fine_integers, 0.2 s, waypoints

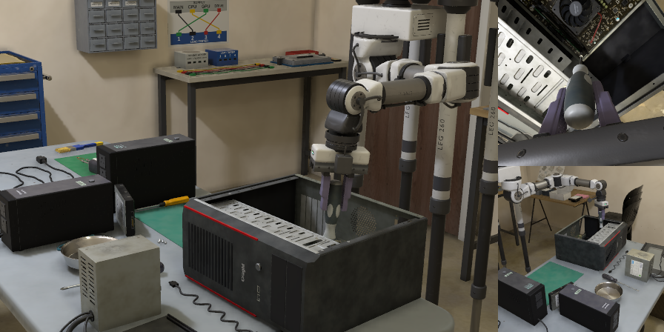R 745 308 232, 7 -4 -100, -81 58 -8, 31. Base. Camera 1837 1256 731, -64 -71 -28, -75 67 1
74461,30826,23235,-14219,27498,-968,3091,0,0,0

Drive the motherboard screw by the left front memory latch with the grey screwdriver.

74635,30653,22936,-6454,30233,-493,2163,-2,-6,1
